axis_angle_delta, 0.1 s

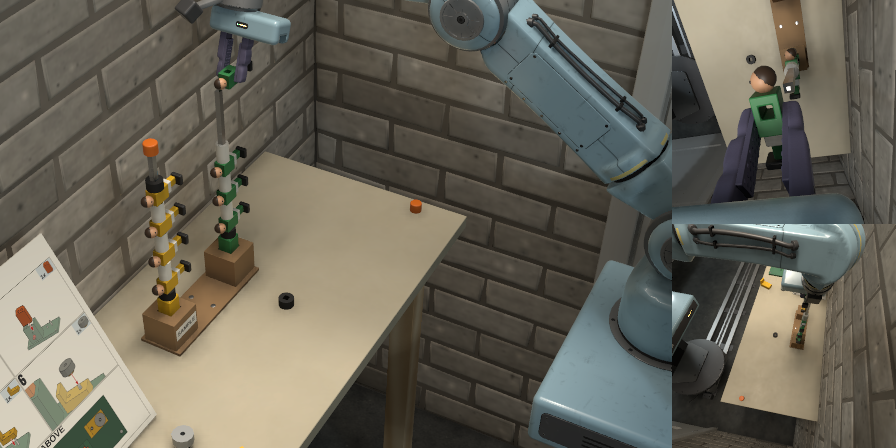R 710 91 366, 0 36 -93, 100 2 1, 17. Camera -48 1194 1150, 37 -69 -62, -88 -47 1

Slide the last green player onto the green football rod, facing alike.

position: 1.0 0.4 -0.2; rotation: -0.60 0.20 0.78 0.1; gripper: 0.9
